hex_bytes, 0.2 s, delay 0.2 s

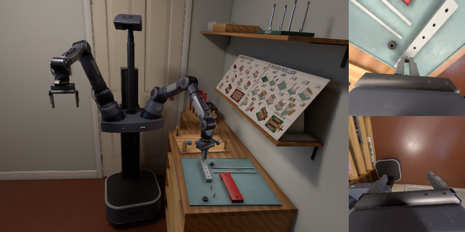R -571 423 1124, 0 100 0, -96 0 -29, 110. L 227 710 1130, 0 100 0, -80 0 -60, 12. Base. Camera 772, 2 37 93, 100 -7 0

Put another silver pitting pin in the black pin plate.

8008008008008008000007FB7FF740800800800F00800800800
